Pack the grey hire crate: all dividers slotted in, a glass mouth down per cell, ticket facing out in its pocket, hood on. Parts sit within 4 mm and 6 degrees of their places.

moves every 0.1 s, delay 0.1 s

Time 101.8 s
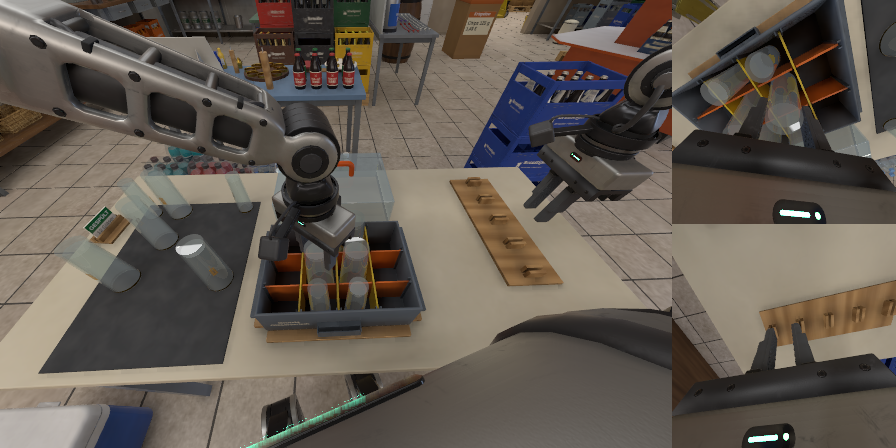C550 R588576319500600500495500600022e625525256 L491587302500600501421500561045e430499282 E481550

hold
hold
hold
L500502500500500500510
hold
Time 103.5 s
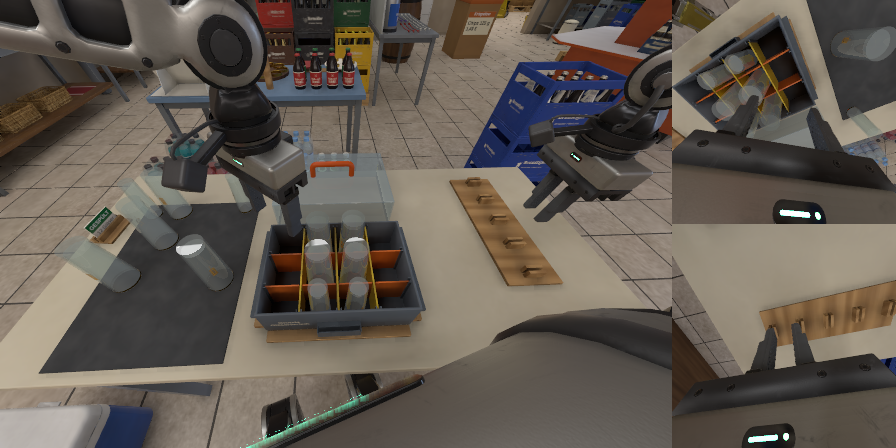C550 R588576319500600501495499600022e625525256 L473566308500600500421500561068e413492272 E481550

L448501515e471509484
L448500516e474509484
L448500516e477509485
L449500515e480510486
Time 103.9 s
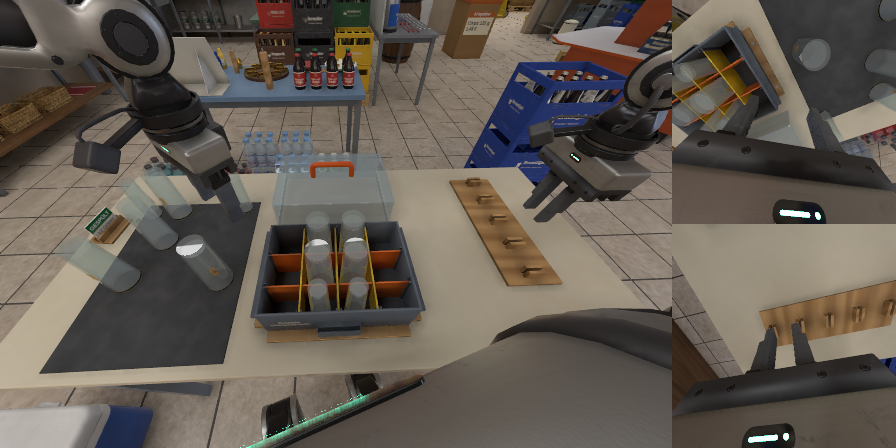C550 R588576319500600501495499600022e625525256 L453567313500600500421500561068e400497264 E481550

L449500515e483510488
L448501516e486510490
L448501515e489509492
L448500515e491509495
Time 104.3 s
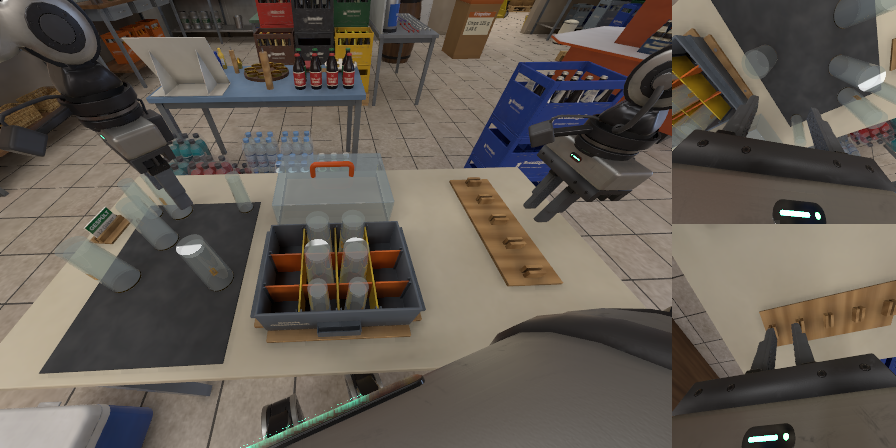C550 R588576319500600501495499600022e625525256 L430567320500600500421500561068e392501259 E481550

L448500515e493510498
L449503516e496510501
L456510513e498511504
L468519510
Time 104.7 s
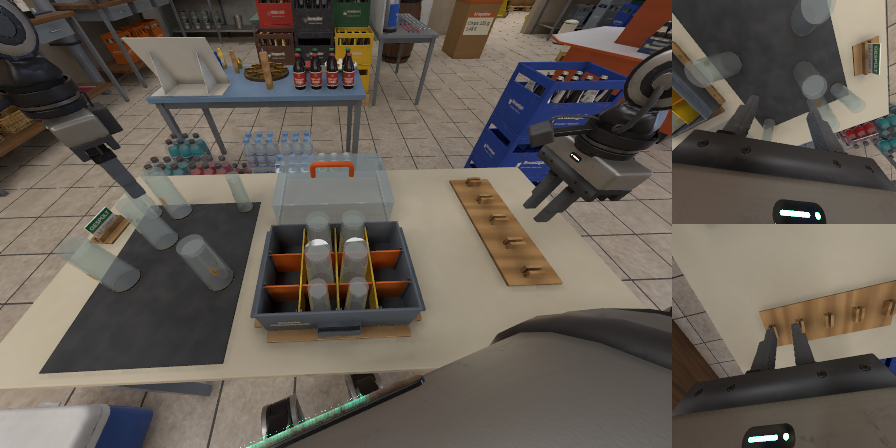C550 R588576319500600501495499600022e625525256 L404567328501600500421500561068e389505258 E481550

L480522507
L491519503
L498513501
L500507500
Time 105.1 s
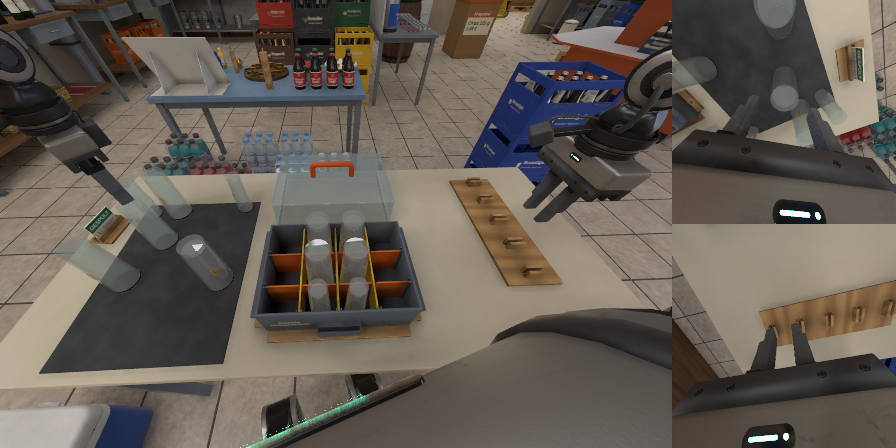C550 R588576319500600501495499600022e625525256 L394575331500600500421500561068e388511259 E481550

hold
hold
hold
L500507500
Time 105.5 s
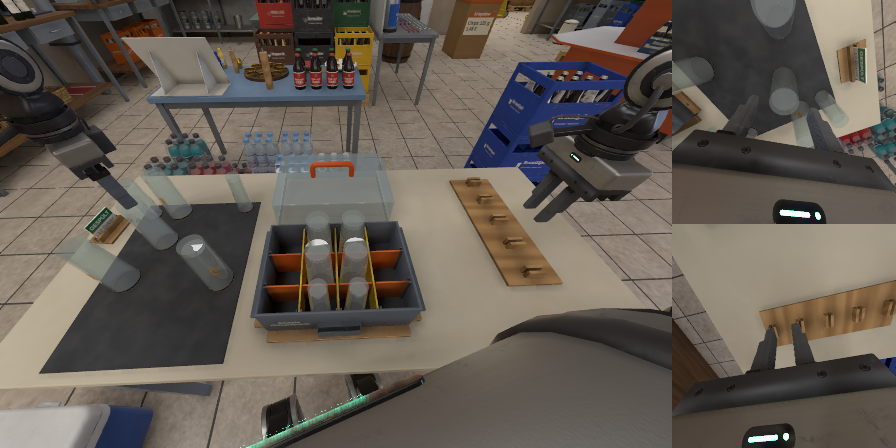C550 R588576319500600501495499600022e625525256 L393578331500600500421500561068e388512259 E481550

L500515500
L500522500
L500523500
L500518500
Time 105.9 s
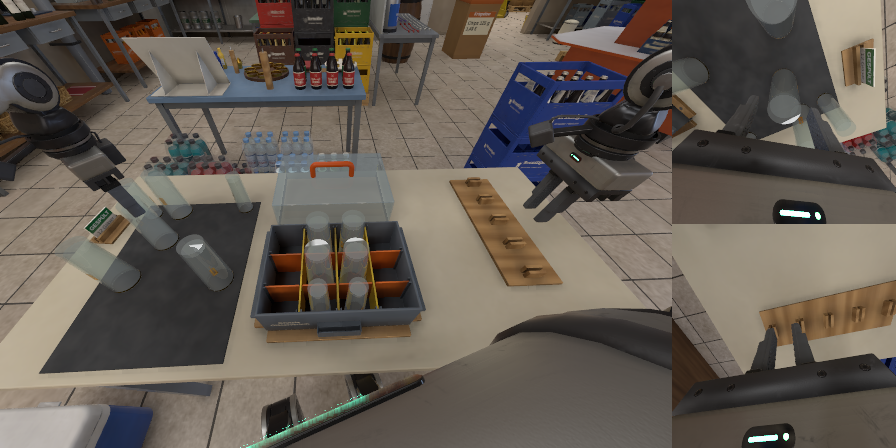C550 R588576319500600501495499600022e625525256 L393585331500600500421500561068e387514260 E481550

L500510500
L500504500e501499501
Le502496502
hold
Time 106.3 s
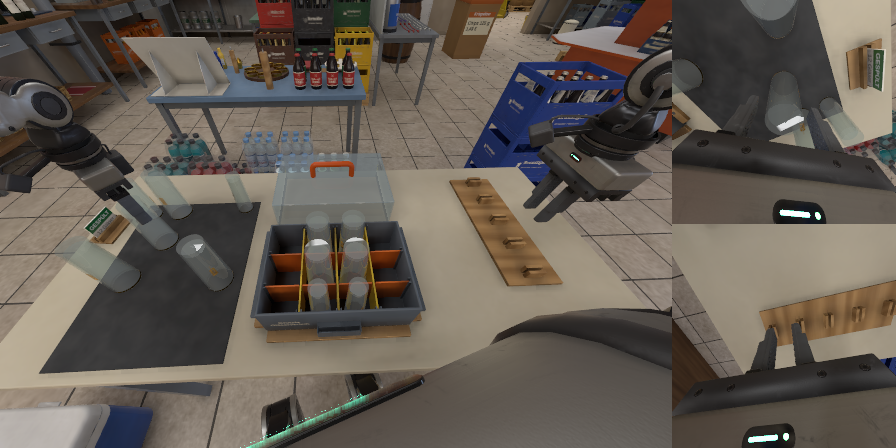C550 R588576319500600501495499600022e625525256 L393589331500600500421500561068e387517261 E481550

L500500500499500500466
hold
hold
hold
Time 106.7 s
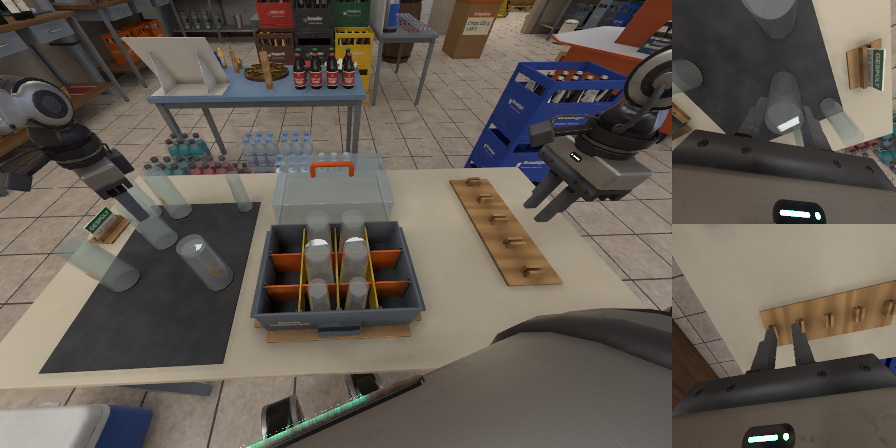C550 R588576319500600501495499600022e625525256 L393589331500600500421500561045e388516261 E481550

L500499500
L500492500
L503482500
L516474498
L531472495
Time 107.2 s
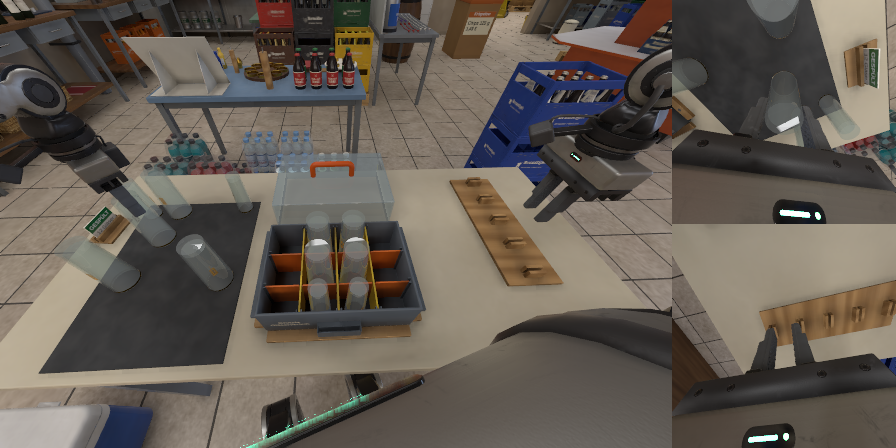C550 R588576319500600501495499600022e625525256 L394585331500600499421500561045e388514261 E481550

L541476494
L546481493e508483502
L547483493e510483504
L547483493e511485505
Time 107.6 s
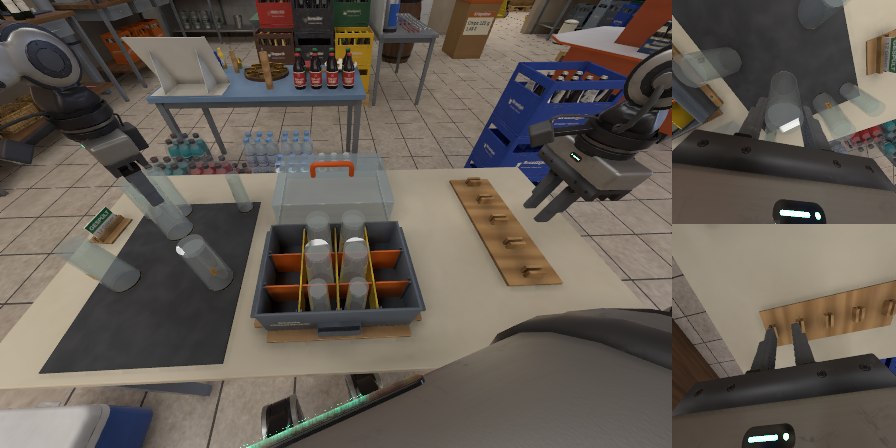C550 R588576319500600501495499600022e625525256 L413574328500600500421500561045e390508260 E481550

L547483493e513487507
L547483493e515487508
L547483493e517486509
L547484493e519486510
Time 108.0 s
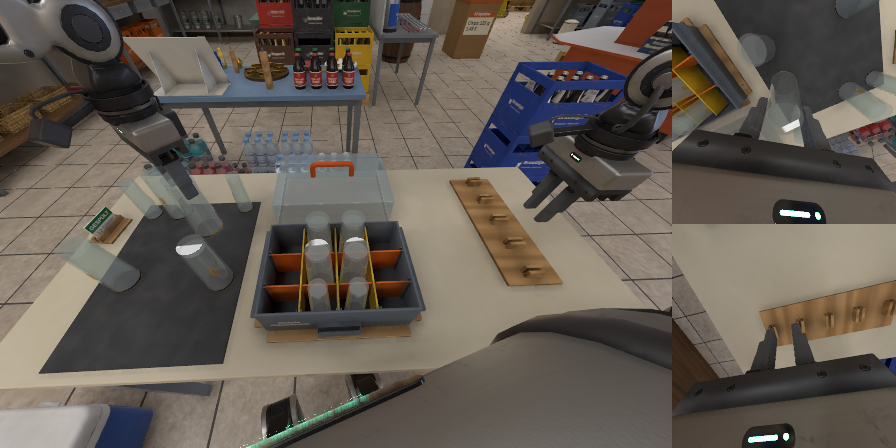C550 R588576319500600500495500600022e625525256 L431567325500600500421500561045e396501264 E481550

L548487493e521488511
L549489493e524490512
L548493493e525491512
L546496493e526493513
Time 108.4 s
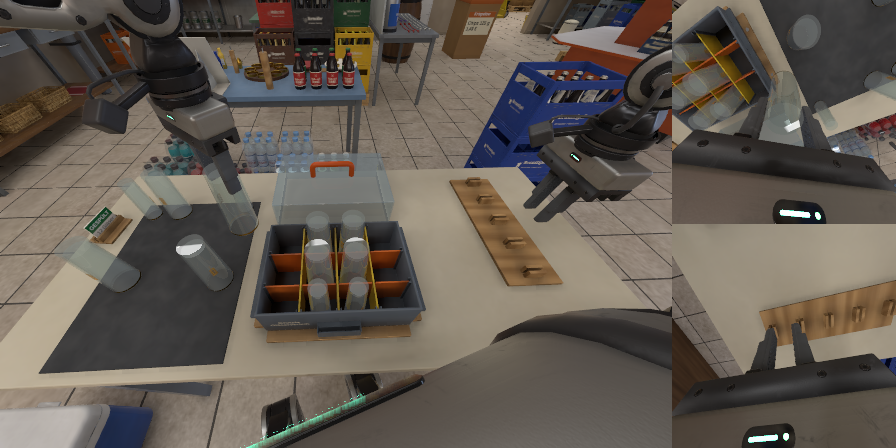C550 R588576319500600500495500600022e625525256 L455561321500600499421500561045e406496269 E481550

L541499494e523495511
L532501495
L520503497
L510506499
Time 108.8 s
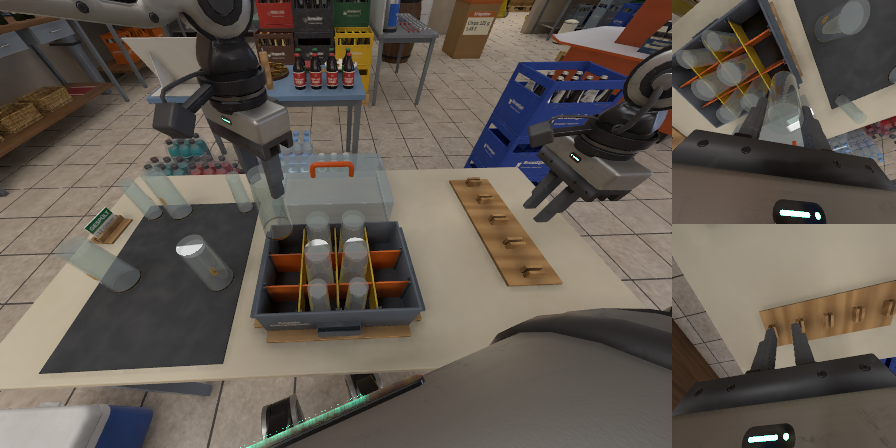C550 R588576319500600501495499600022e625525256 L471561319500600499421500561045e416494274 E481550

L504505500
L501503500501500500500
hold
hold
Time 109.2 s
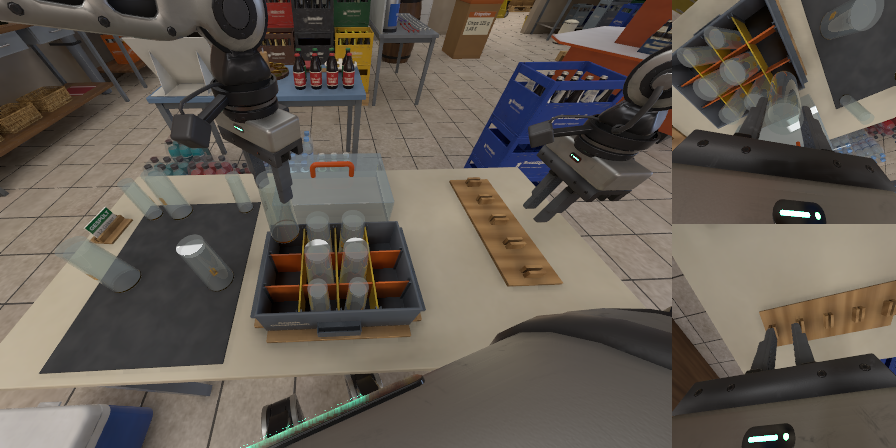C550 R588576319500600501495499600022e625525256 L473563319500600500421500561045e418494275 E481550

hold
L500508499
L500517499
L500523499
L500525500e501509505
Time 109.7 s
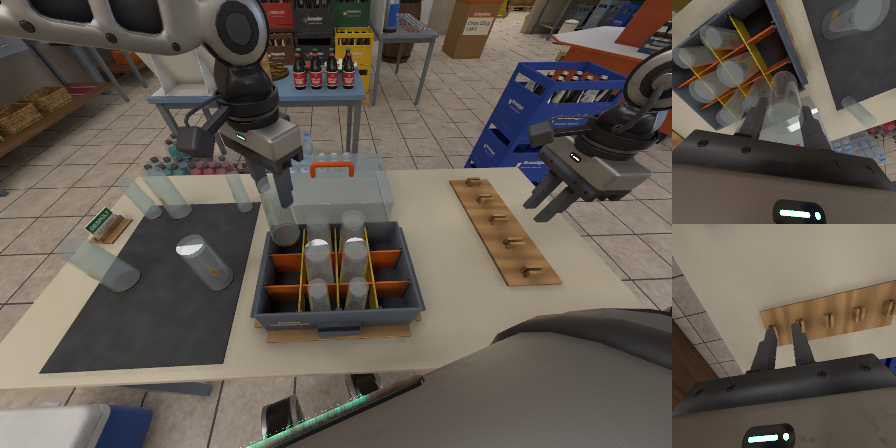C550 R588576319500600501495499600022e625525256 L473566319500600500421500561045e417496276 E481550

L500530500e502511506
L499534500e502514507
L500531500e501514507
L500524500e502511506
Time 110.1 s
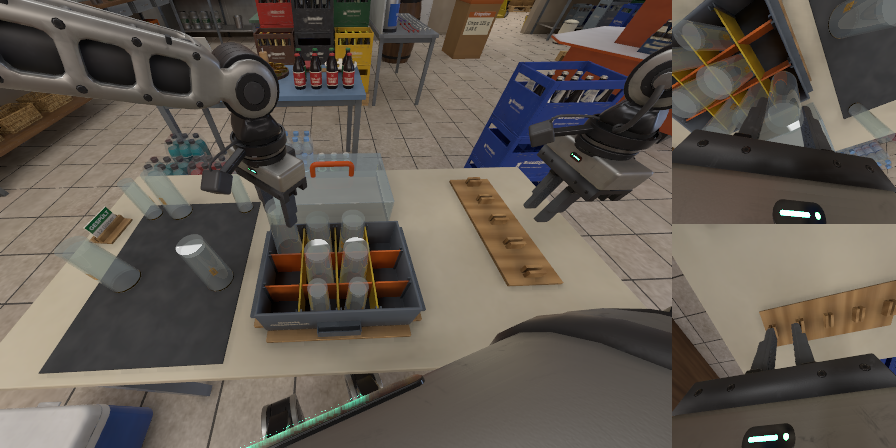C550 R588576319500600501495499600022e625525256 L473580319500600500421500561045e418501279 E481550

L500516500
L500509500
L500504500
hold
